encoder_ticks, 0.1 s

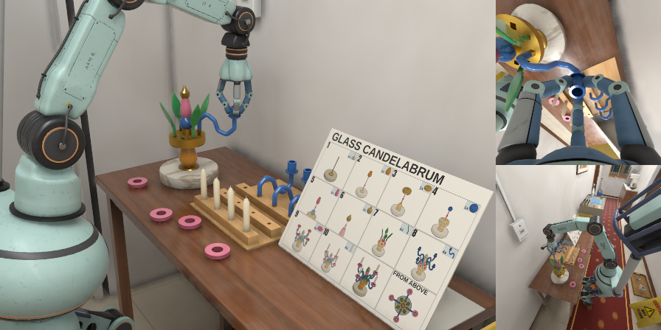R joints 6 16 87 3 68 61, 488 -43 222, -3 3 -100, 37 -93 -4, 18, tips 0 -18 146, 14 8 146, -15 8 146. Torso joints 175. Base. Camera -538 -1146 669, 65 66 -38, 71 -70 -1
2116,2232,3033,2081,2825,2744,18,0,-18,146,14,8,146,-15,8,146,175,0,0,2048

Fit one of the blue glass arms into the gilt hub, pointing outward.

2115,2233,3038,2082,2819,2745,3,0,0,136,-8,-5,132,8,-6,132,175,0,0,2048
